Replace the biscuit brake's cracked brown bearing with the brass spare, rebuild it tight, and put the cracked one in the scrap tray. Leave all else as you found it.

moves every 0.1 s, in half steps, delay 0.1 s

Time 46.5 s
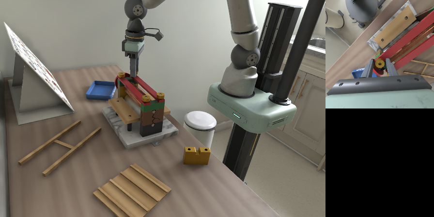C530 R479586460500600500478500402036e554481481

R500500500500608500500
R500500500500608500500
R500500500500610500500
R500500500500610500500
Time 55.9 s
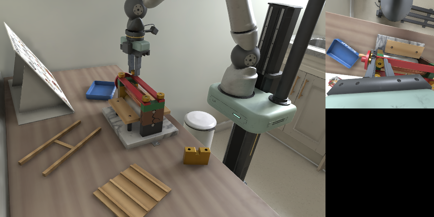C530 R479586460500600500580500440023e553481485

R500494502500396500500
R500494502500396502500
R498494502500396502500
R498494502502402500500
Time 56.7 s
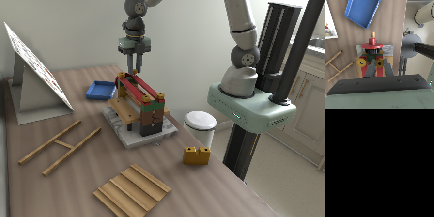C530 R479585460500600500581500558023e552482491

R498486502
R498466502
R499442506500508502500
R500432512500520500500
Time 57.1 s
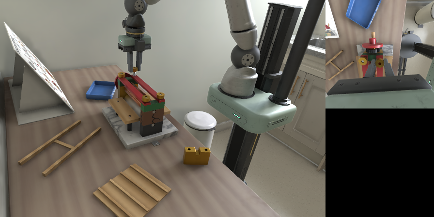C530 R479582461500600500581500558023e553481491

R498454533500546500500
R492486549500568500500
R492516560500582498500
R492536564500588500500
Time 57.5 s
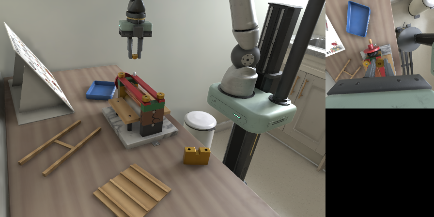C530 R478572467499600500596501529023e559479491

R492550564500588500500
R492558564500588500500
R490566564500588500500e470512516
R492568564500590500500
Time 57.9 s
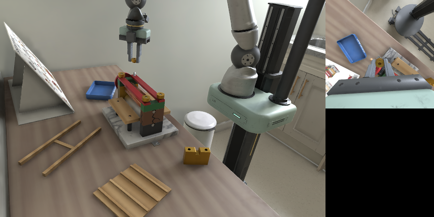C530 R476582481500600500593500462023e555480492

R492572566500590500500
R492578564500588502500
R492582562500588502500
R492584562500586500500
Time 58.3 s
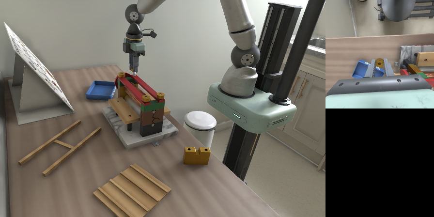C530 R474599496500600500548500412023e546484495

R493584557500580500500
R494578549500568500500
R496562533500548500500
R496546519500526500500
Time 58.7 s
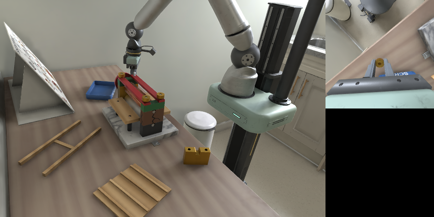C530 R473617508500600500489500401023e534492497

R499530508502512502500
R500518502
R500508500500500500500
R500502500
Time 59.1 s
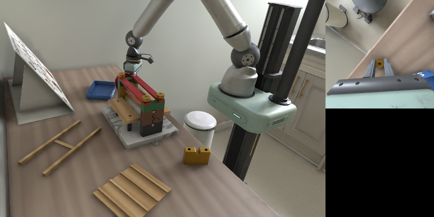C530 R473625511499600501476500403023e529496497

hold
hold
R500502500500500500515
hold
hold
